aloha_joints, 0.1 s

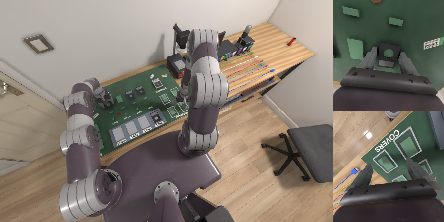R joints 28 31 40 104 2 5 -2, 332 -331 881, 0 0 -100, 46 89 0, 94. L joints -6 89 -5 46 0 50 6, 612 133 832, 0 0 -100, 0 100 0, 63. Torso joints 792. Base. Head -27 63. Camera -1 -30 1647, 40 -21 -89, -46 -89 0
[-0.101, 1.546, -0.082, 0.794, 0.000, 0.877, 0.100, 0.67, 0.484, 0.538, 0.694, 1.811, 0.029, 0.094, -0.038, 1.00, 0.792, 0.000, 0.000, 0.000, -0.479, 1.106]

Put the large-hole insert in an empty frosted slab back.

[-0.100, 1.547, -0.082, 0.793, -0.001, 0.879, 0.100, 0.54, 0.484, 0.538, 0.694, 1.811, 0.029, 0.094, -0.037, 1.00, 0.792, 0.000, 0.000, 0.000, -0.479, 1.106]
